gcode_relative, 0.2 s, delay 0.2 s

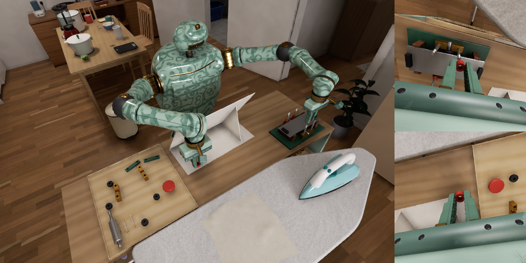R 586 -236 187, 0 0 -100, 3 -100 0, 16. L 621 352 147, 0 -1 -100, 3 -100 1, 16. Base. Camera 1049 -446 889, -63 30 -72, 49 87 -6

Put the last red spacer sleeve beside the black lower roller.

T1 G91 G1 X-17.9 Y25.9 Z17.9 A-0.2 B-0.2 C0.5 S0.3
T2 G91 G1 X-0.4 Y0.0 Z-0.9 A0.0 B0.0 C0.0 S0.0
